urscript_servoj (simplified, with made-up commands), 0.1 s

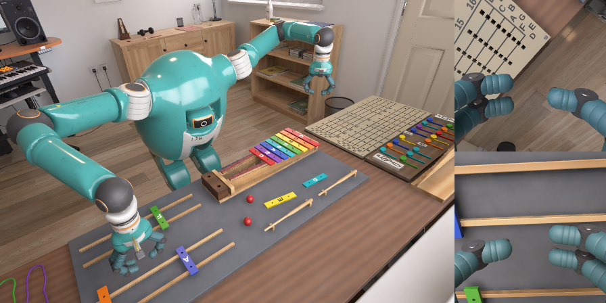R joints 107 99 -89 98 -78 74 -64, 487 -450 63, 0 1 -100, -8 -100 -1, 31, tips 0 -25 130, 12 24 131, -12 24 130. L joints 125 128 -89 122 -74 92 -127, 339 469 174, 0 0 -100, -84 -54 0, 28, tips 0 23 129, 12 -22 130, -12 -22 130. Torso joints 356. Base. Camera 956 -511 662, -66 49 -57, 64 77 -7
right: servoj([1.8591, 1.7334, -1.5553, 1.7158, -1.3673, 1.2917, -1.1138])
right: rq_move(192)
right: set_thumb([0.000, -0.025, 0.130])
right: set_index([0.012, 0.024, 0.131])
right: set_middle([-0.012, 0.024, 0.130])
left: servoj([2.1799, 2.2402, -1.5612, 2.1306, -1.2945, 1.6103, -2.2205])
left: rq_move(198)
left: set_thumb([0.000, 0.023, 0.129])
left: set_index([0.012, -0.022, 0.130])
left: set_middle([-0.012, -0.022, 0.130])
set_torso([0.356])
set_base([0.000, 0.000, 0.0000])

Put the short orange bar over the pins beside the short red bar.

right: servoj([1.8125, 1.7268, -1.5489, 1.5535, -1.3365, 1.2865, -1.2807])
